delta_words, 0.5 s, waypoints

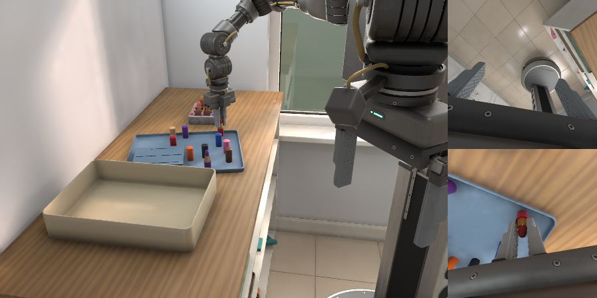R -30 603 1375, 0 100 0, 78 0 63, 15. L 161 259 370, 0 100 0, -43 0 90, 110. Base. Camera 1519, -1 46 89, 100 3 0

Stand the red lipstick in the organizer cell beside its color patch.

R left 8 up 89 away 12 close 6 L right 0 B500500500
